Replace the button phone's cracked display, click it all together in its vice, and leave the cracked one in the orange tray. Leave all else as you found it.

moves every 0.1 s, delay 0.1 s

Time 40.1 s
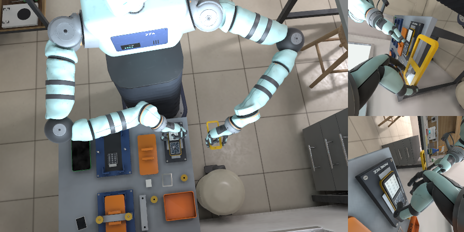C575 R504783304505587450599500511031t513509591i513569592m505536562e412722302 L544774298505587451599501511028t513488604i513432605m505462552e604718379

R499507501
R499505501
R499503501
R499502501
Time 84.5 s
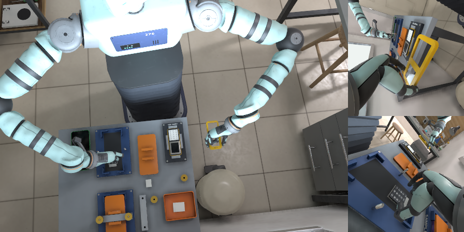C575 R441783285500600500599500511031t513510591i513569592m505537562e365708319 L544774298505587451599501511028t513488604i513432605m505462552e604718379

hold
hold
R499503502500499499500
R499508502
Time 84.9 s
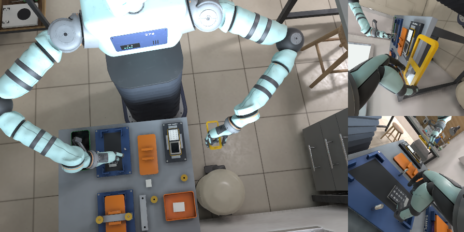C575 R441783285500600500599500511031t513510591i513569592m505537562e365708319 L544774298505587451599501511028t513488604i513432605m505462552e604718379

R499509501
R499508501
R499506501
R500503501
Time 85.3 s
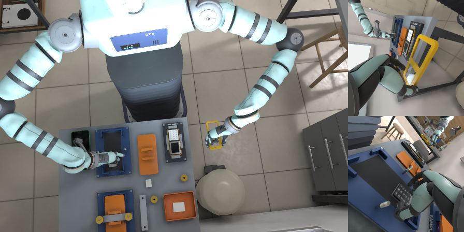C575 R441788285500600500599500512031t513510591i513569592m505537562e366711319 L544774297505587451599501511028t513488604i513432605m505462552e604718379

R500501501
R500501501
hold
hold
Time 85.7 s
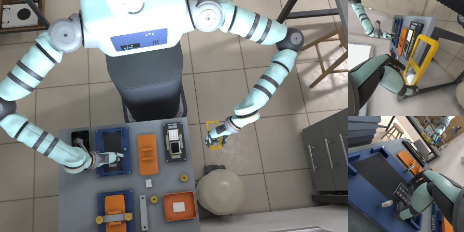C575 R441789285500600500599500512031t513510591i513569592m505537562e366712319 L544774298505587451599501511028t513488604i513432605m505462552e604718379

Rt500502500i500497500
Rt501508500i501492500
Rt501510500
Rt500503499i500497499m500500499
Rt500497500i500499500m500499500
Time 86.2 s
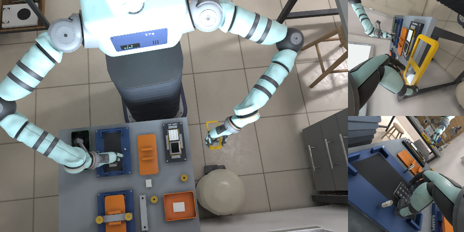C575 R441789285500600500599500512021t513517591i514563592m505537562e366712319 L544774298505587451599501511028t513488604i513432605m505462552e604718379

Rt500499499i501496499m500500499
Rt500504499i501492498m500500497
Rt501509498i502490497m500500497
Rm500500497
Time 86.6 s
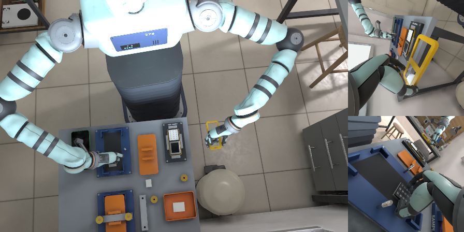C575 R441789285500600500599500512021t513515591i514560591m505537560e366712319 L544774298505587451599501511028t513488604i513432605m505462552e604718379

R500497501t501510498i501490497m500500497
R500495501
R499494501m500500497
R499493501
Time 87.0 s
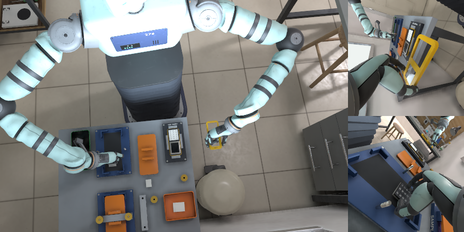C575 R441788285500600500599500512021t514515591i514561592m505537557e366712319 L544774298505587451599501511028t513488604i513432605m505462552e604718379

R500490501
R500489501m500500498
hold
R500497501
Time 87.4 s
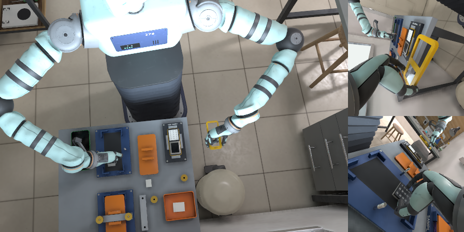C575 R441785285500600500599500512021t514515591i514561592m505537555e365710319 L544774298505587451599501511028t513488604i513432605m505462552e604718379

Rm500501498
hold
R500497501
R501490502
R504482503e502489498
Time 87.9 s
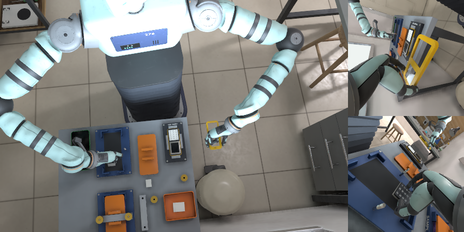C575 R441784285500600500599500512021t514515591i514561592m505538552e365709319 L544774297505587451599501511028t513488604i513432605m505462552e604718379

R512476506e504485496
R521473510499500500500
R532475514
R541479517499500501500
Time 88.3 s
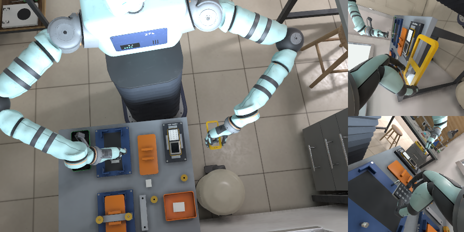C575 R448774288500600499599500512021t514515591i514561592m505538552e366703318 L544774298505587451599501511028t513488604i513432605m505462552e603718379

R546484519
R547489520499500500500e532491480
R547493520498500499500
R547497520498500500500
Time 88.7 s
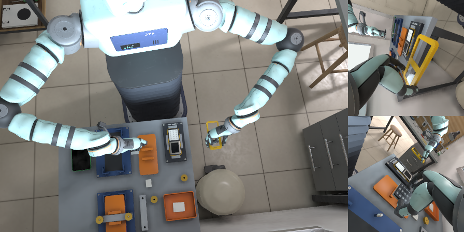C575 R469768296499600497599501512021t514515591i514561592m505538552e378699310 L544774297505587451599501511028t513488604i513432605m505462552e603718379

R547502520
R546506520499501500500
R545512519498501499500
R542517518498500499500
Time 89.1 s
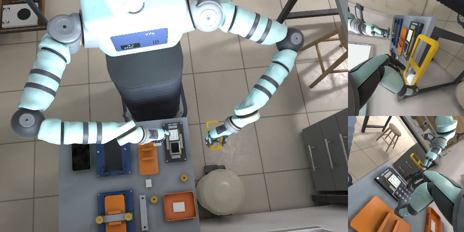C575 R493771305498600495599502511021t514515591i514561592m505538552e402700301 L544774298505587451599501511028t513488604i513432605m505462552e603718379

R531520514
R520522510499500500500
R510520505498501500500
R504514502
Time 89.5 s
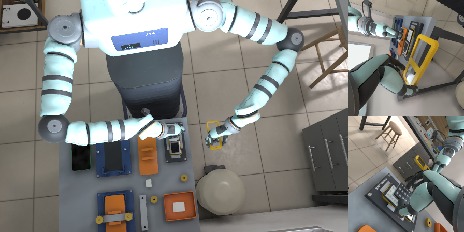C575 R503780309498600494599503511021t514515591i514561592m505538552e413707300 L545774298505587451599501511028t513488604i513432605m505462552e603718379

R500507502
hold
Rt499509497
hold
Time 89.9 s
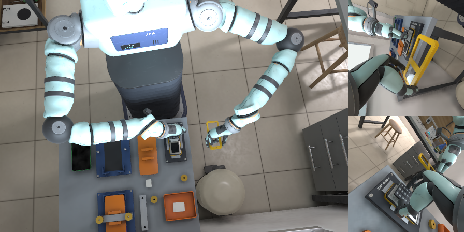C575 R504783310498600493599503511021t514515591i514561592m505538552e414710300 L544774298505587451599501511028t513488604i513432605m505462552e603718379

hold
hold
hold
R498499500
hold
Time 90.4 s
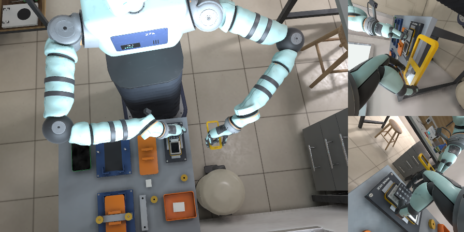C575 R504783309498600493599503511021t513515591i514561592m505538552e414710300 L544774298505587451599501511028t513488604i513432605m505462552e603718379

hold
hold
R499502502500500499500
R499505502501501498500
R499504501
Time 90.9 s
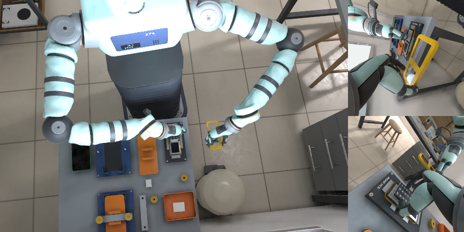C575 R503784310499600493599502511021t513515591i514561592m505538552e414711300 L544774298505587451599501511028t513488604i513432605m505462552e603718379

R499503500
R499503501
R499502502
R498500501
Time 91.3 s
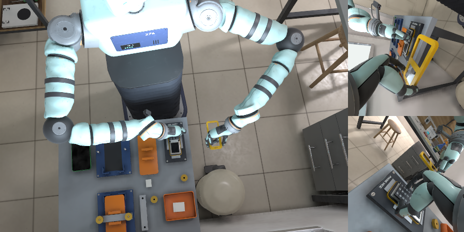C575 R504786309500600494600501510021t513515591i514561592m505538552e414713301 L544774298505587451599501511028t513488604i513432605m505462552e603718379

hold
R498499501
R499499502
R499499502502500500500
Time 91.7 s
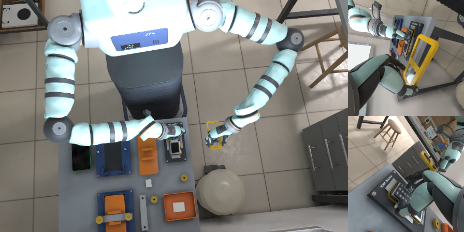C575 R503786310500600494600501510021t513516591i514561592m505538552e413714301 L544774298505587451599501511028t513488604i513432605m505462552e603718379

R499499502504500500500t500507498i501492498
R499500501505500501500t500502499i500497499
R499500500506500501500t500499500i500501500
Rt500498500e503496499
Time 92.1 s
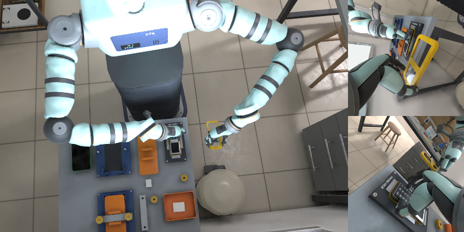C575 R503787310499600500600501510021t513516591i514561592m505538552e414713301 L544774298505587451599501511028t513488604i513432605m505462552e603718379

R499499501501500500500t500497500i500502500
R499499501t500497500i500503500
Rt498495500i499507500m500500502
Rt499497500i499508500m500499505
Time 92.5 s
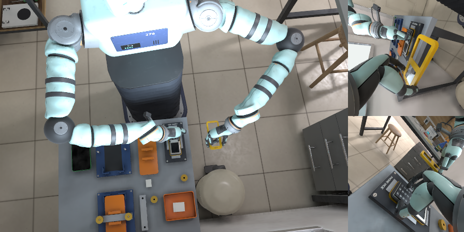C575 R503787310498600502600501510025t512513591i514563592m505538552e415712300 L544774298505587451599501511028t513488604i513432605m505462552e604718379

Ri499506499
R499497501t502500499i500501499m500500505
R498492500m500500505
R496485499499500500500t501497502i500503504m500500505
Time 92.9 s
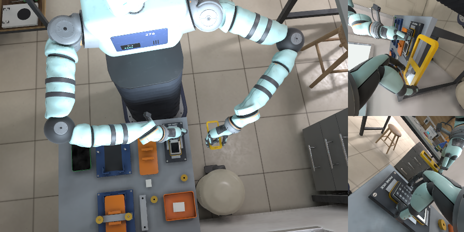C575 R503787310498600502600501510031t512510591i513570591m505537557e415712300 L544774298505587451599501511028t513488604i513432605m505462552e604718379

R490478496495500499500t500492509i500509511
R483474491491500499500t500488512i500514513 L497498501
R473474483487499498500t500487510i500510509 L490498500
R464476476485499498500t501490505i501506503 L482499498501500500500
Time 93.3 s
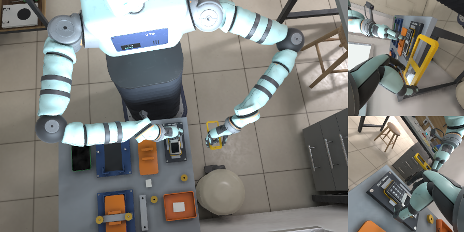C575 R499779307499600495600501510043t513503599i512579602m505537562e409705300 L544774298505587451599501511028t513488604i513432605m505462552e604718379

R458481472484500498500t500496502i500502501 L473499497502500500500
R456487471484500498500t499498501 L466499496502500500500
R459492472484500498500 L461501495502500500500
R463496475485500499500 L458502495502500500500
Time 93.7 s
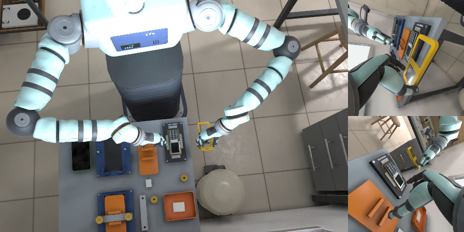C575 R482770294503596471599500510055t513494604i513586605m505537562e390700304 L533774296504588453599501511028t513488604i513432605m505462552e600722372

R470499481486499499500 L457503495502500501500
R479501487488499499500 L459504495502500501500
R488501493 L465506497502500500500
R496499498498501500500 L472506498502500500500
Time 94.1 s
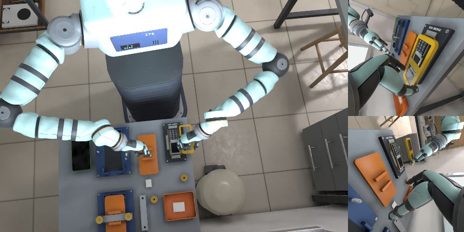C575 R469770285505587452599500511055t512493604i513584605m505537562e377702310 L515777294504590456599501511028t513488604i513432605m505462552e592729360

L481506498502500501500
R501499502500500500500 L489505499
L494502501
L498499502500500500500
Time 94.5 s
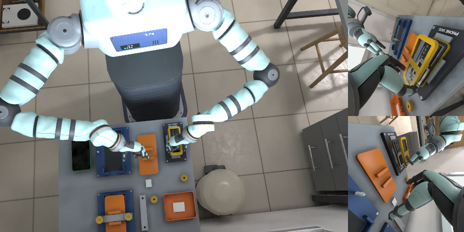C575 R468770284505587450599500511055t512493604i513584605m505537562e376703311 L506780292503591459599501511028t513488604i513432605m505462552e586734354

hold
hold
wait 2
R501498501 L501499501
R502498501 L502499501
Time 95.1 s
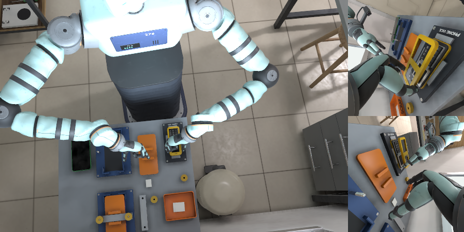C575 R468770284505587450599500511055t512493604i513584605m505537562e376703311 L505780293503591459599501511028t513488604i513432605m505462552e586734354

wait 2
R500499501
hold
L499502501
L499507501501499500500
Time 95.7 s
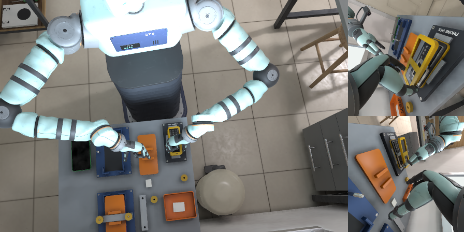C575 R469770284505587450599500511055t512493604i513584605m505537562e376703311 L506780293503591459599501511028t513488604i513432605m505462552e586734354

L499509501
L499506501
L499503501
L500502501
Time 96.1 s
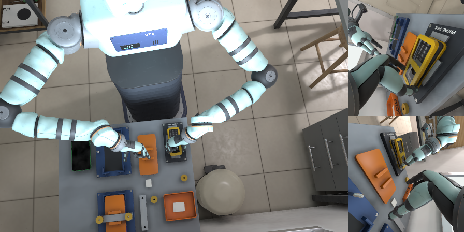C575 R469770284505587450599500511055t512493604i513584605m505537562e376703311 L505784293504591460599501512028t513488604i513432605m505462552e585736354

L500501501
L499500501
hold
L499499502
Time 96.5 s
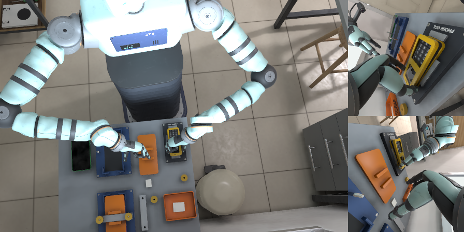C575 R469770284505587450599500511055t512493604i513584605m505537562e376703311 L505785293504591460599501512028t513488604i513432605m505462552e585736355

L500499503499500500500
L500499503498500500500
L500499502497499500500
L499499502496499500500
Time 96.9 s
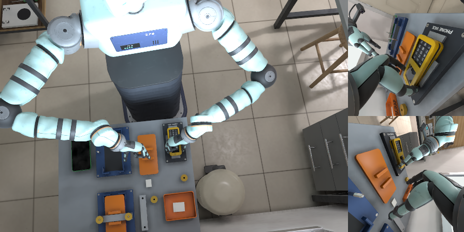C575 R469770284505587450599500511055t512493604i513584605m505537562e376703311 L505785293504591458599501512028t513488604i513432605m505462552e585737355

L499499502496500499500
L500500501497501499500
Lt501489499i501512499
L500499501499500500500t501500500i500501500
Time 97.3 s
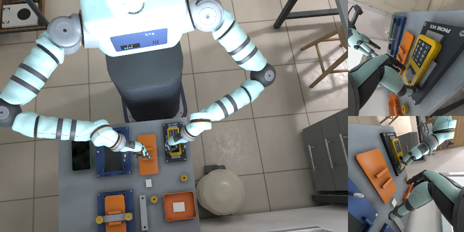C575 R469770284505587450599500511055t512493604i513584605m505537562e376703311 L505785293505588454599501512028t513488604i513432605m505462552e585739357

Lt500501500i500499500
Lt500501500i500498500
Lt500501500i500498500
Lt500502500i500498500
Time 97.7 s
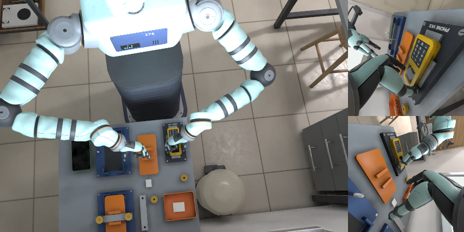C575 R469770284505587450599500511055t512493604i513584605m505537562e376703311 L505786293505588453599501512032t513490604i513430605m505462552e585739357

Lt500506500i500496500m500501504
Lt500505500m500501505
Lt500503500i500499500m500500505
Lm500500505
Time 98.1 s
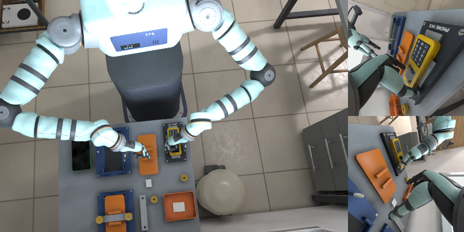C575 R469770284505587450599500511055t512493604i513584605m505537562e376703311 L505786293505588453599501512038t513495605i513426606m505463556e585739357

Lm500500505
Lm500501504
hold
hold
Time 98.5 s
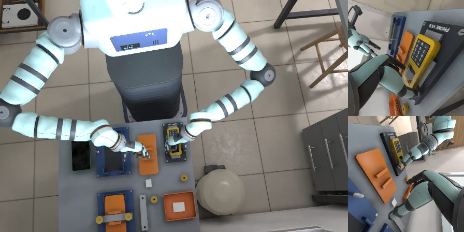C575 R469770284505587450599500511055t512493604i513584605m505537562e376703311 L505786293505588453599501512038t513495604i513427606m505463562e585739357

L500494501t500499500
L500489501
L500488501
L499489502t500498500i500502500
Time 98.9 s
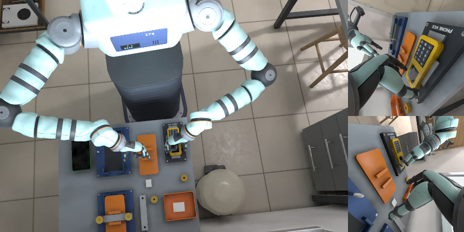C575 R469770284505587450599500511055t512493604i513584605m505537562e376703311 L505783293505588453599501512037t513495604i513427606m505464562e585738357

L499493503t500492500i500508500
L499497505t500489500i500511500
L499498507499500500500t500489500i500511500
L499498509t500496499i500505499
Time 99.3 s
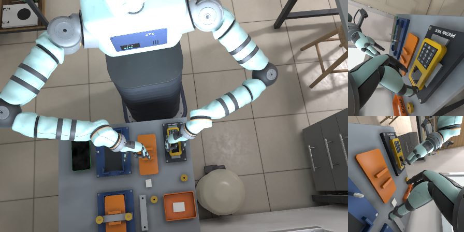C575 R469770284505587450599500511055t512493604i513584605m505537562e376703311 L505781294505588453599501512025t513487605i513435606m505464562e586737357

L499498511t501477494i502523493m500500498
L498498511499500500500t499499500i499503500m500500501
L498499511t500500501i500500501m500500501
L498499511t499507502i499491503
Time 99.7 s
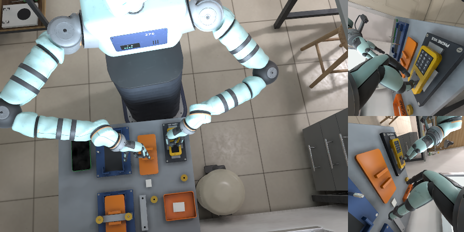C575 R469770284505587450599500511055t512493604i513584605m505537562e376703311 L504781299505587451599501512007t513475603i513448604m505464562e587738359

L498499510499500499500
L499499509
L499500508
L499500505
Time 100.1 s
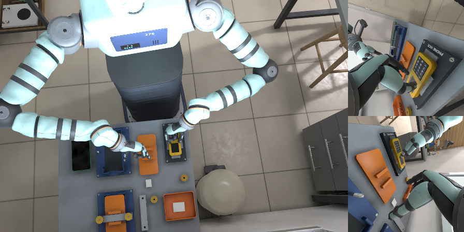C575 R469770284505587450599500511055t512493604i513584605m505537562e377703311 L504781303505587451599501512015t512480604i513442606m505464563e588739361

L499501503
L500502502
L500503501
L500503501
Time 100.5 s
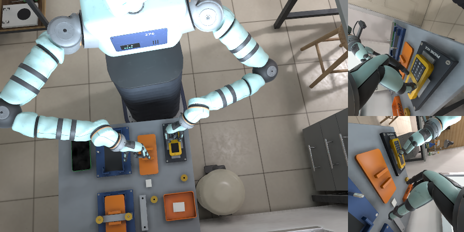C575 R469770284505587450599500511055t512493604i513584605m505537562e377703311 L504782303505587451599501512015t512480604i513442606m505464563e588740362

L500503501
L500504501t501500500
L500505500
L500506500
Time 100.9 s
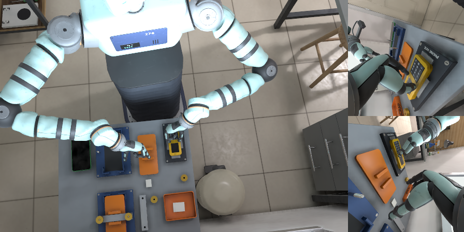C575 R469770284505587450599500511055t512493604i513584605m505537562e377703311 L503782304505587450599501512015t511480604i512442605m505464563e588741362

L500508500
L500509500t503499501
Li501498500
hold
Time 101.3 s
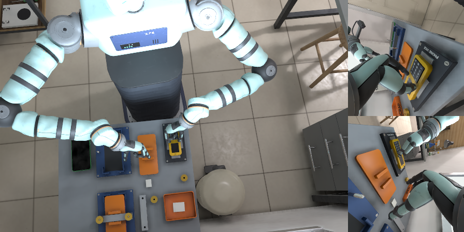C575 R469770284505587450599500511055t512493604i513584605m505537562e377703310 L503783304505586450599501512015t511481604i512443605m505464563e587741362

L501508500
Lt504498500i501498501
L501507499t505498500
L501502499t506498500
L501495499t506501500i502495501
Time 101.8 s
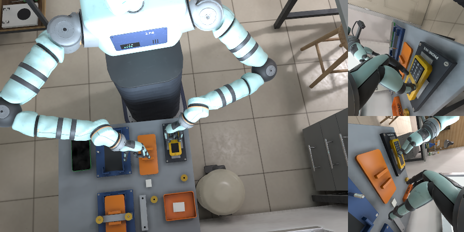C575 R469770284505587450599500511055t512493604i513584605m505537562e377703310 L503783304505586450599501512015t511480605i512442605m505464563e587741362

L502486500t506508500i502488500
L504477502t502516500i500485500
L509469504500501500500t498518500i499484500
L518464505t497519500i499485500
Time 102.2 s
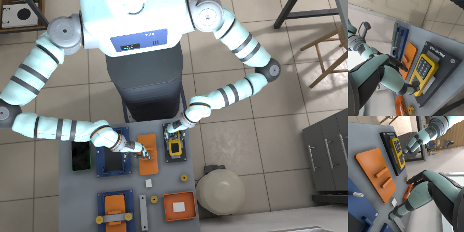C575 R469770283505587450599500511055t512493604i513584605m505537562e376703311 L505776304505587451599501512031t516490605i514429606m505464563e589737361

L530467507t497514499i499489499
L539472509
L543480509
L541488509
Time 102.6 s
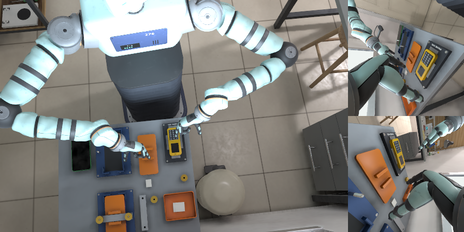C575 R469770284505587450599500511055t512493604i513584605m505537562e376703311 L519763306505587450599501511054t513506604i513416605m505464563e599721368

L535495508i500499500
L526499506
L514500503
hold
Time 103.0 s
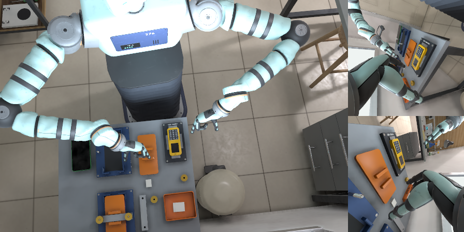C575 R469770284505587450599500511055t512493604i513584605m505537562e376703311 L533761309505587450599501511055t513507604i513414605m505464563e605709382

hold
L499499501
hold
hold
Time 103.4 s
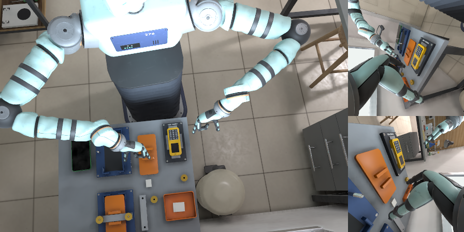C575 R469770284505587450599500511055t512493604i513584605m505537562e377703311 L533761309505587451599501511055t513507604i513414605m505464563e605709382

hold
hold
hold
hold
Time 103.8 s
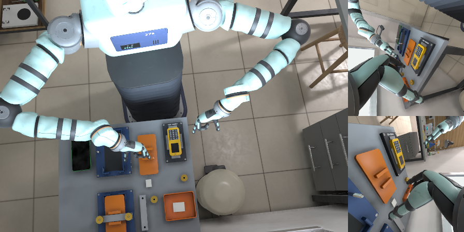C575 R469770284505587450599500511055t512493604i513584605m505537562e377703311 L533761309505587451599501511055t513507604i513414605m505464563e605709382

hold
hold
hold
hold
